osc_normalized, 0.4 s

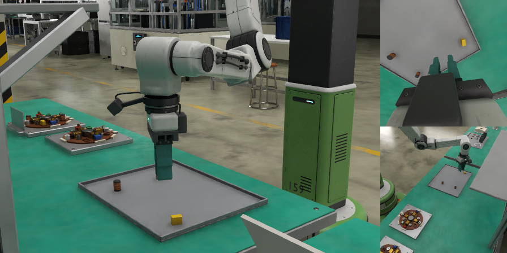R 750 263 89, -1 0 -100, 47 89 0, 22. Base. Camera 1264 1003 411, -60 -76 -25, -78 62 -1

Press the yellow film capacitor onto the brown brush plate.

[0.090, 0.355, -0.183, -0.012, -0.001, 0.165, 0.53, 0.000, 0.000, 0.000]
